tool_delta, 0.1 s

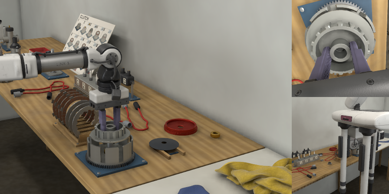R -102 537 1261, 1 100 0, -85 1 -53, 34. Base. Camera 648, 0 33 94, 100 -1 0

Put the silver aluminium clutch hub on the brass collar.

R500500518500500500490 B500500500
